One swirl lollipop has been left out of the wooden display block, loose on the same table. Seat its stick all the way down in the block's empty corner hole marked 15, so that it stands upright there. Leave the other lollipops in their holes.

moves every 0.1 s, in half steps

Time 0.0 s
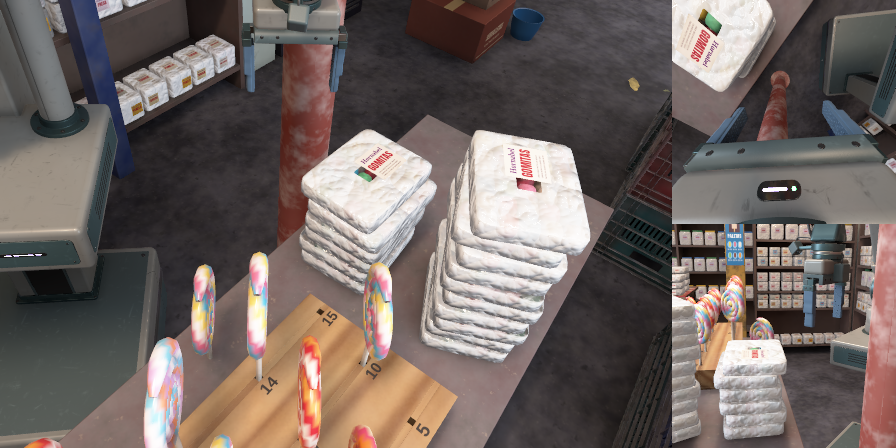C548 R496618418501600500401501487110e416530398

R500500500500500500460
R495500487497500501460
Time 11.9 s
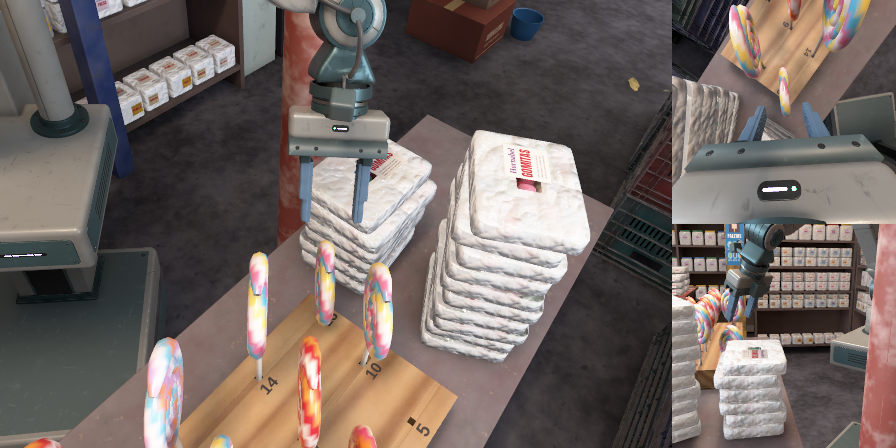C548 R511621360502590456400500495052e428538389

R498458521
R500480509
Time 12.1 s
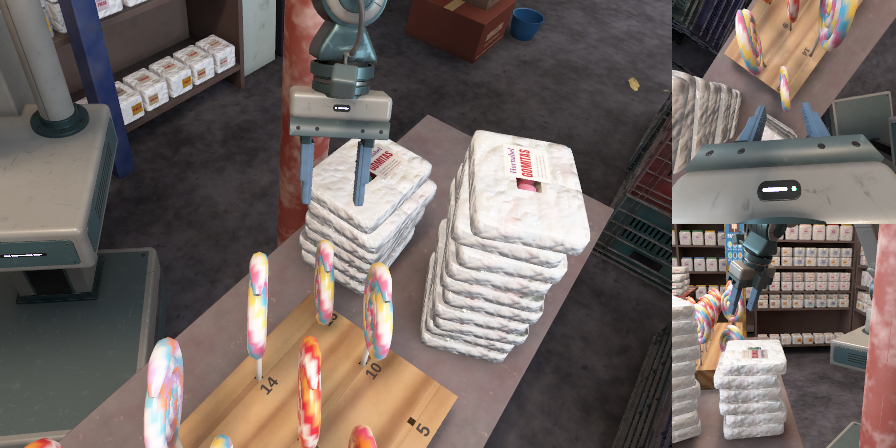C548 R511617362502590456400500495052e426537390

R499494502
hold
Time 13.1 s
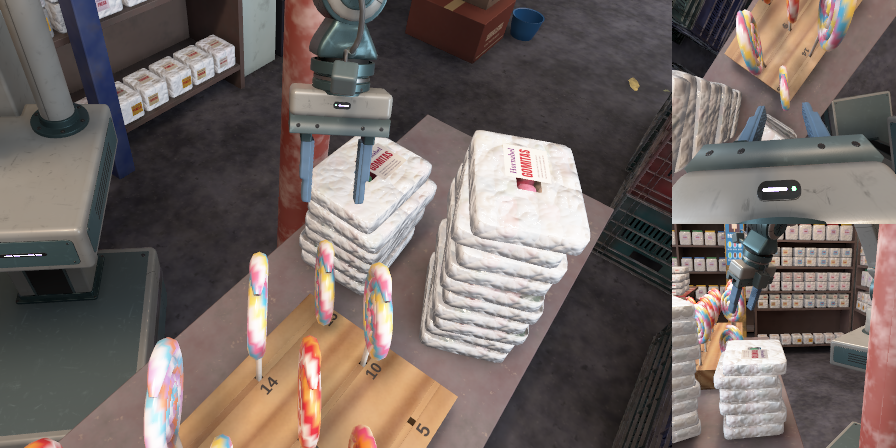C548 R511617362502590456400500496052e426537390

hold
hold
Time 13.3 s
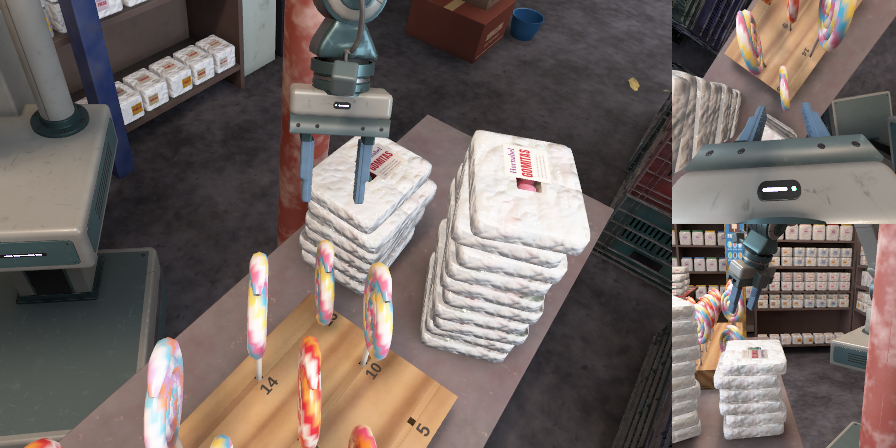C548 R511617362502590456400500496052e426537390

hold
hold
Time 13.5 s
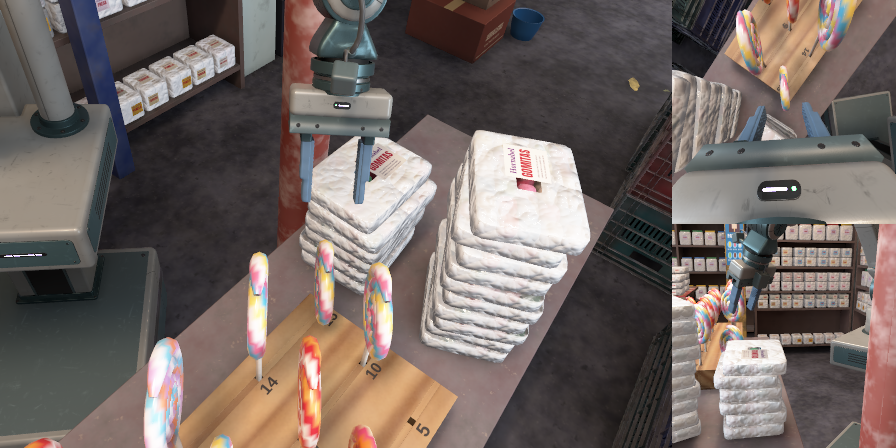C548 R511617362502590456400500496052e426537390

done
